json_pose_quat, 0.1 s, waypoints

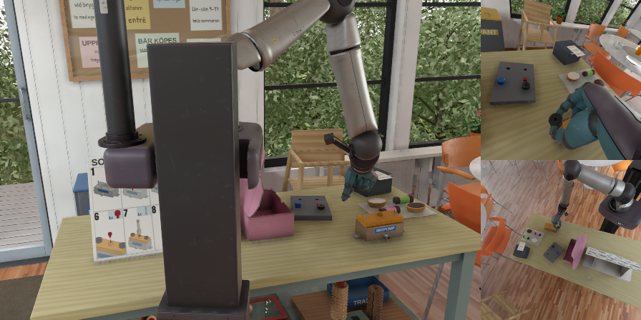R 360 -348 133, 17 27 -95, 87 -49 2, 10, tips 16 29 124, 16 63 126, 7 45 63, -10 43 55, -22 42 50. Base. Camera -823 -139 589, 96 8 -28, 8 -100 -2
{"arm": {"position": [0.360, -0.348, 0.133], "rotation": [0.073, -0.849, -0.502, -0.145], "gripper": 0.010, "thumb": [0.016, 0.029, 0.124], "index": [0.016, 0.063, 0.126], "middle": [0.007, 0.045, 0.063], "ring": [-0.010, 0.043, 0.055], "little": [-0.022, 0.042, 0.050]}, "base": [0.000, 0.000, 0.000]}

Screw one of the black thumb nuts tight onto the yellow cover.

{"arm": {"position": [0.359, -0.358, 0.141], "rotation": [0.090, -0.875, -0.428, -0.208], "gripper": 0.000, "thumb": [0.018, 0.047, 0.119], "index": [0.018, 0.045, 0.119], "middle": [0.007, 0.044, 0.063], "little": [-0.021, 0.041, 0.051]}}
